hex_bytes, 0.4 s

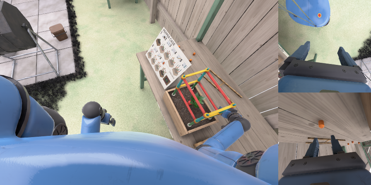R 610 840 278, 23 75 63, -94 0 35, 42. L -198 719 162, 0 100 0, -98 0 19, 94. Base. Camera 1603, 0 90 44, 100 0 0

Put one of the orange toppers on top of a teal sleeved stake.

8AC7D09077B37E97C08E2800800800800800800000800800800
